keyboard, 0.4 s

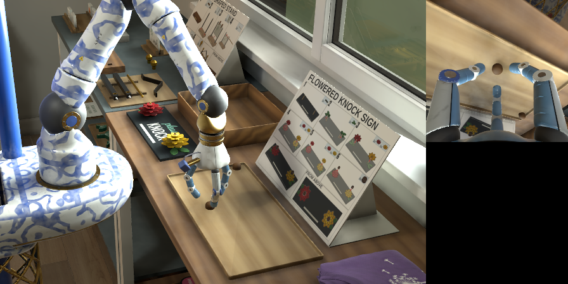R 9 887 1449, 0 100 0, -26 0 96, 50, tips 0 -33 147, 29 17 147, -29 17 147. Base. Camera 930, 1 46 89, 100 -2 0

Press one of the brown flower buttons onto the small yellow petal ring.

> f12 w1 x18 thumb 0 7 0 index -6 -4 -1 middle 8 -4 -1
